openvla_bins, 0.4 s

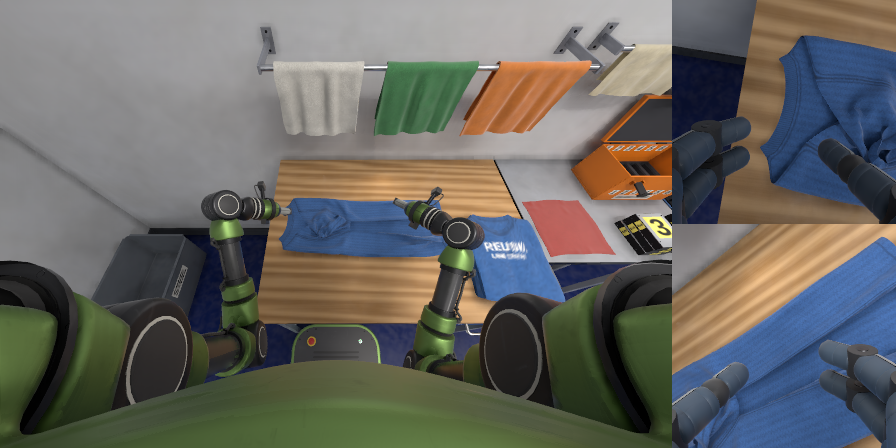R 235 -50 740, -1 -19 98, 88 47 10, 49, tips 0 -34 146, 12 33 147, -12 32 147. L -209 -35 774, 0 6 100, 100 -6 0, 47, tips 0 33 145, 12 -31 147, -12 -32 147. Base. Head 0 60. Camera 1644, 0 -50 -87

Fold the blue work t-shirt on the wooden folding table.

70 140 132 105 130 100 96 128 129 128 128 128 128 128 127 128 130 108 157 119 128 138 96 128 128 128 128 128 128 128 128 128 128 128 128 128 128
